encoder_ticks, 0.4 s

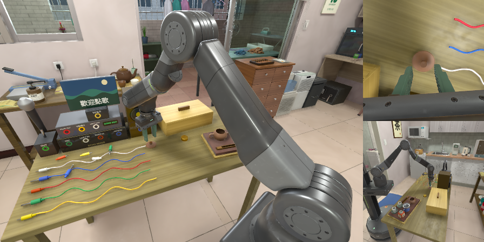R joints -9 57 66 0 56 3, 673 32 59, 1 0 -100, -11 99 0, 39. Torso joints 449. Base. Camera 71 342 574, 65 -54 -54, -63 -77 1
1943,2700,2803,2045,2684,2084,39,449,0,0,2048

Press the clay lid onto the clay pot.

1946,2730,2800,2050,2661,2084,39,449,0,0,2048
